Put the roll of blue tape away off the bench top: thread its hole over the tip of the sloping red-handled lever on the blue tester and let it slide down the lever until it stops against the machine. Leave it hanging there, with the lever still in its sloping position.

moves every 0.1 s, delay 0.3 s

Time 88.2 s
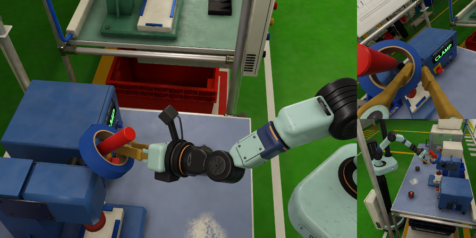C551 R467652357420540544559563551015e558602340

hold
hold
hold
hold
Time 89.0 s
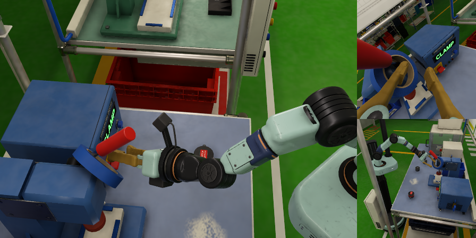C551 R465657357419539544559563551037e555606339

R528485490
R535486485
R537489479
R535493477500500500540
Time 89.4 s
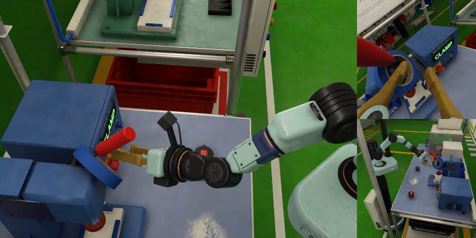C551 R469654356419539544559563551037e558602339

R530497479500500500540
R523498484500501499540
R513499491500501499540
R504500497500500500540
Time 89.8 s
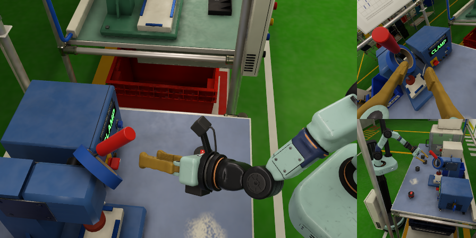C551 R484649348419539544558563551037e569595337

R500501501500500500540
R500501501500500499537
hold
hold
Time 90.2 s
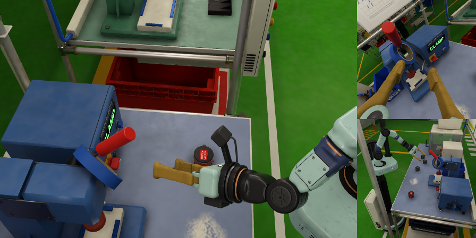C551 R490649343419539544558563551063e573593335

hold
hold
hold
hold
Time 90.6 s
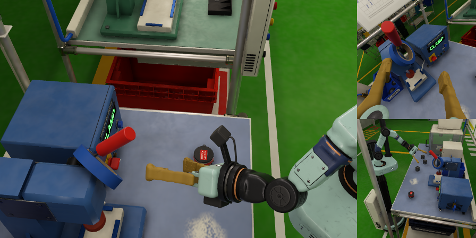C551 R490649343419540544559563551100e573593335

hold
hold
hold
hold
